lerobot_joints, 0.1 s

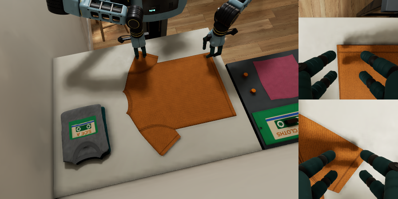R joints 138 53 -120 134 -63 79 72, 326 -163 40, 0 0 -100, -100 1 0, 36, tips 19 -27 131, 19 26 131, -19 26 131, -19 -26 131. L joints 136 47 -125 115 -63 80 55, 413 186 49, 0 0 -100, 100 -1 0, 36, tips 19 26 131, 19 -26 131, -19 -26 131, -19 26 131. Torso joints 467. Base. Camera 867 -202 754, -35 4 -93, 21 98 -4
{"right_j1.pos": 138.4, "right_j2.pos": 52.8, "right_j3.pos": -120.1, "right_j4.pos": 134.4, "right_j5.pos": -63.0, "right_j6.pos": 79.4, "right_j7.pos": 71.9, "right_grip.pos": 33, "right_thumb_x.pos": 18.6, "right_thumb_y.pos": -26.7, "right_thumb_z.pos": 131.1, "right_index_x.pos": 18.6, "right_index_y.pos": 26.0, "right_index_z.pos": 131.5, "right_middle_x.pos": -18.6, "right_middle_y.pos": 26.0, "right_middle_z.pos": 131.5, "right_ring_x.pos": -18.6, "right_ring_y.pos": -26.0, "right_ring_z.pos": 131.5, "left_j1.pos": 135.9, "left_j2.pos": 47.5, "left_j3.pos": -124.7, "left_j4.pos": 115.4, "left_j5.pos": -62.5, "left_j6.pos": 80.1, "left_j7.pos": 55.5, "left_grip.pos": 32, "left_thumb_x.pos": 18.6, "left_thumb_y.pos": 26.1, "left_thumb_z.pos": 131.4, "left_index_x.pos": 18.6, "left_index_y.pos": -26.3, "left_index_z.pos": 131.1, "left_middle_x.pos": -18.6, "left_middle_y.pos": -26.3, "left_middle_z.pos": 131.1, "left_ring_x.pos": -18.6, "left_ring_y.pos": 26.0, "left_ring_z.pos": 131.1, "t1.pos": 467.4, "forward.pos": 0.0, "left.pos": 0.0, "turn_left.pos": 0.0}

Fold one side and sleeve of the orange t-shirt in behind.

{"right_j1.pos": 136.8, "right_j2.pos": 52.8, "right_j3.pos": -121.3, "right_j4.pos": 135.5, "right_j5.pos": -65.6, "right_j6.pos": 77.6, "right_j7.pos": 72.7, "right_grip.pos": 33, "right_thumb_x.pos": 18.6, "right_thumb_y.pos": -26.8, "right_thumb_z.pos": 130.3, "right_index_x.pos": 18.6, "right_index_y.pos": 25.9, "right_index_z.pos": 131.5, "right_middle_x.pos": -18.6, "right_middle_y.pos": 25.9, "right_middle_z.pos": 131.5, "right_ring_x.pos": -18.6, "right_ring_y.pos": -25.9, "right_ring_z.pos": 131.5, "left_j1.pos": 133.8, "left_j2.pos": 47.2, "left_j3.pos": -125.8, "left_j4.pos": 117.0, "left_j5.pos": -64.8, "left_j6.pos": 77.2, "left_j7.pos": 57.5, "left_grip.pos": 32, "left_thumb_x.pos": 18.6, "left_thumb_y.pos": 26.0, "left_thumb_z.pos": 130.5, "left_index_x.pos": 18.6, "left_index_y.pos": -25.6, "left_index_z.pos": 131.2, "left_middle_x.pos": -18.6, "left_middle_y.pos": -25.6, "left_middle_z.pos": 131.2, "left_ring_x.pos": -18.6, "left_ring_y.pos": 25.3, "left_ring_z.pos": 131.1, "t1.pos": 467.4, "forward.pos": 0.0, "left.pos": 0.0, "turn_left.pos": 0.0}
